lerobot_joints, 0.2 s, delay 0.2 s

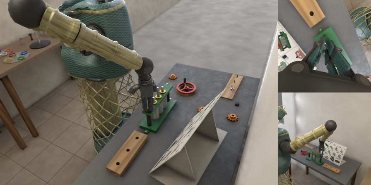R joints 152 48 11 134 -75 -49 13, 517 -325 153, 0 0 -100, -64 77 0, 12. Torso joints 646. Base. Camera 982 -1028 862, -47 65 -59, 85 52 -10
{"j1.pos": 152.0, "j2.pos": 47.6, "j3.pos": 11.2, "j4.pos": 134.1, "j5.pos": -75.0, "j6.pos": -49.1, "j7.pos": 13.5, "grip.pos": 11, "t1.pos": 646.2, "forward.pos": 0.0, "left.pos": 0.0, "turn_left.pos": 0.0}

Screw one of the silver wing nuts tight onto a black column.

{"j1.pos": 153.7, "j2.pos": 40.2, "j3.pos": 6.2, "j4.pos": 134.1, "j5.pos": -70.0, "j6.pos": -41.8, "j7.pos": 60.0, "grip.pos": 0, "t1.pos": 645.9, "forward.pos": 0.0, "left.pos": 0.0, "turn_left.pos": 0.0}
